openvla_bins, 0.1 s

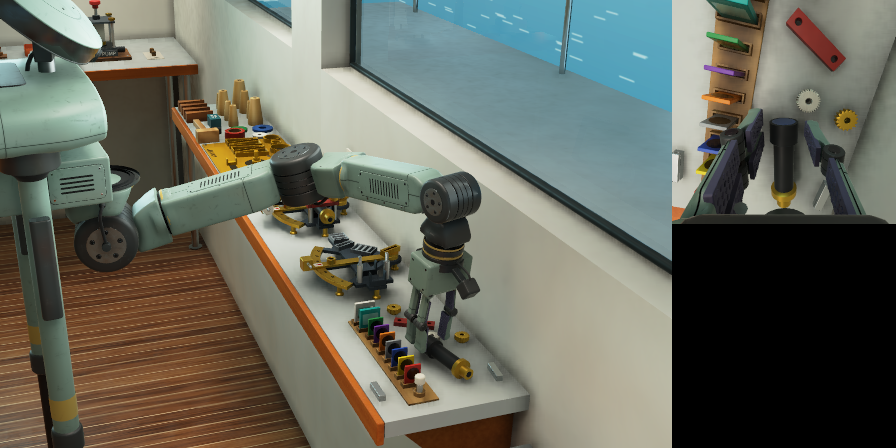R 153 175 1496, -7 87 48, 86 -19 47, 43. Base. Camera 776, 1 -92 -38

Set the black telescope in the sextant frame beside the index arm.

128 131 130 128 128 128 91 128 128 128
